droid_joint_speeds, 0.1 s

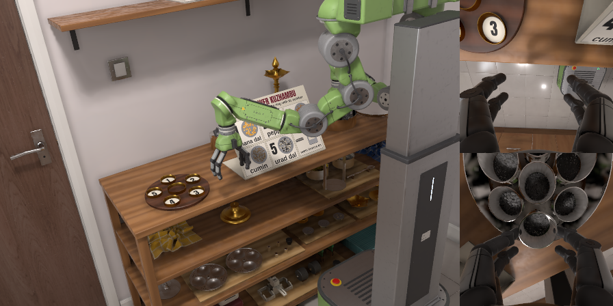R joints -4 -8 38 83 120 148 -112, 467 -171 75, 0 1 -100, -57 -82 0, 51, tips 18 -31 146, 18 36 148, -18 41 147, -18 -41 147. L joints 59 -21 68 66 59 -147 92, 278 525 121, 0 0 -100, 1 -100 0, 99, tips 18 58 147, 18 -58 147, -18 -58 146, -18 58 146. Torso joints 750. Base. Camera -952 1180 883, 79 -42 -45, -51 -86 -9

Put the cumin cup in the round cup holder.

[-0.29, -0.73, 0.87, 0.06, -0.54, 0.59, -0.53, 0.71, 0.000, 0.000, 0.000, 0.000, 0.000, 0.000, 0.000, 0.000, 0.000, 0.000, 0.000, 0.000, 0.01, -0.01, 0.01, 0.00, 0.01, 0.00, 0.00, 0.21, 0.000, 0.000, 0.000, 0.000, 0.000, 0.000, 0.000, 0.000, 0.000, 0.000, 0.000, 0.000, -0.001, 0.000, 0.000, 0.00]
